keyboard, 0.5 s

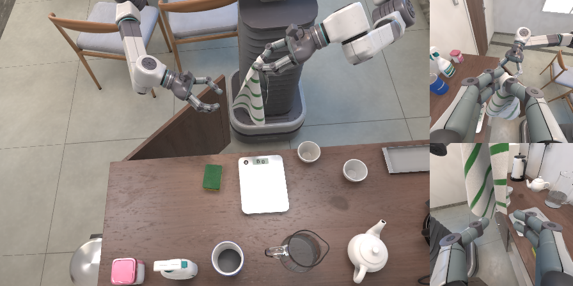R -71 874 562, 88 42 -22, -24 -1 -97, 42, tips 0 -30 146, 12 29 147, -12 29 147. L 64 696 549, -88 46 -11, -13 0 99, 0, tips 0 4 145, 12 -3 148, -12 -1 147. Camera 1971, -8 91 42, 100 8 0

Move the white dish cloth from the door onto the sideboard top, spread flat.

R> d22 f11 s10 i1 q2 x1 thumb 0 1 0 middle 0 -1 0
